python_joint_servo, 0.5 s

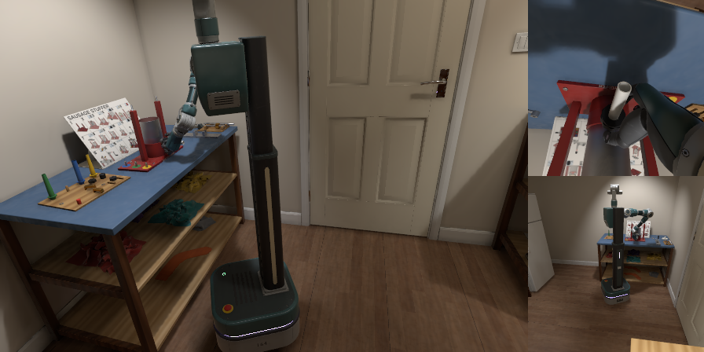R joints -26 91 -39 122 -15 -61 -24, 317 -493 841, 61 -78 -12, 15 27 -95, 55, tips 15 11 124, 24 82 125, 6 82 126, -10 40 66, -21 39 59. Torso joints 739. Base. Camera 89 1136 1349, -15 -89 -43, -98 19 -7
arm.servo_j([-0.449, 1.591, -0.672, 2.126, -0.259, -1.059, -0.428])
arm.gripper.move(0.055)
arm.move_thumb(0.015, 0.011, 0.124)
arm.move_index(0.024, 0.082, 0.125)
arm.move_middle(0.006, 0.082, 0.126)
arm.move_ring(-0.010, 0.040, 0.066)
arm.move_little(-0.021, 0.039, 0.059)
torso.move(0.739)
base.move(0.000, 0.000, 0.000)

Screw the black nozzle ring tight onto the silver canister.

arm.servo_j([-0.284, 1.221, -0.691, 2.012, -0.300, -1.528, -1.177])
arm.gripper.move(0.043)
arm.move_thumb(0.015, 0.018, 0.124)
arm.move_index(0.024, 0.074, 0.126)
arm.move_middle(0.006, 0.076, 0.126)
